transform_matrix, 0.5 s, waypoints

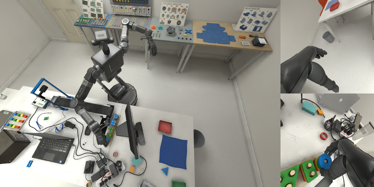R 489 -610 67, 0 -1 -100, 87 -50 0, 46, tips 15 16 124, 24 77 125, 7 78 125, -10 43 56, -22 42 51. L 246 472 211, 0 0 -100, -91 42 0, 96, tips 15 12 123, 21 -106 124, 4 -106 125, -13 -107 122, -28 -104 102. Base. Camera 826 -457 1163, -31 35 -88, 79 61 -3
right matrix: 0.496 0.868 0.002 0.489 0.868 -0.496 -0.006 -0.610 -0.004 0.004 -1.000 0.067; gripper: 0.046; thumb: 0.015 0.016 0.124; index: 0.024 0.077 0.125; middle: 0.007 0.078 0.125; ring: -0.010 0.043 0.056; little: -0.022 0.042 0.051
left matrix: -0.422 -0.907 0.005 0.246 -0.907 0.422 0.000 0.472 -0.002 -0.004 -1.000 0.211; gripper: 0.096; thumb: 0.015 0.012 0.123; index: 0.021 -0.106 0.124; middle: 0.004 -0.106 0.125; ring: -0.013 -0.107 0.122; little: -0.028 -0.104 0.102
base: 0.000 0.000 0.000

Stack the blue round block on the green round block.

right matrix: 0.496 0.868 0.002 0.489 0.868 -0.496 -0.006 -0.610 -0.004 0.005 -1.000 0.074; gripper: 0.055; thumb: 0.015 0.011 0.124; index: 0.024 0.081 0.125; middle: 0.007 0.082 0.125; ring: -0.010 0.044 0.056; little: -0.021 0.041 0.051
left matrix: -0.422 -0.907 0.005 0.246 -0.907 0.422 0.001 0.472 -0.003 -0.004 -1.000 0.211
